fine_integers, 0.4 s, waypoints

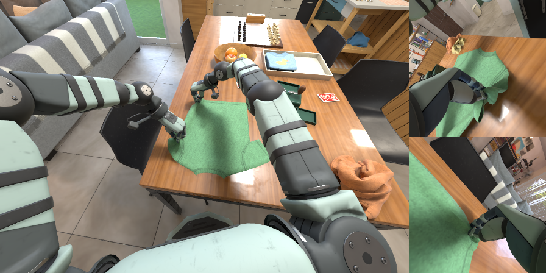R 674 -95 778, 7 4 -100, 49 87 7, 0, tips 12 31 105, 18 42 106, 3 42 106, -11 38 102. L 453 22 801, -1 2 -100, 49 87 1, 0, tips 12 -31 105, 19 -43 106, 3 -43 106, -10 -38 103. Base. Head -12 55. Camera 126 -15 1266, 56 -12 -82, -21 -98 0
67417,-9485,77787,7831,29773,935,0,1163,3104,10512,1838,4220,10556,267,4242,10605,-1055,3819,10207,45282,2200,80108,-7907,-30245,-226,0,1180,-3146,10549,1852,-4307,10582,324,-4304,10565,-1043,-3769,10250,0,0,0,-2105,9615

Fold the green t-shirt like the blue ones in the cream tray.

67190,-10488,78356,7390,29613,2356,0,1784,6980,8235,1448,1872,9240,434,2957,9913,-1054,3810,10206,44420,-871,81584,-7060,-30650,-1605,0,1782,-7173,8093,1485,-1769,9166,443,-3113,9812,-1042,-3759,10249,-14,-17,-1,-2146,9571
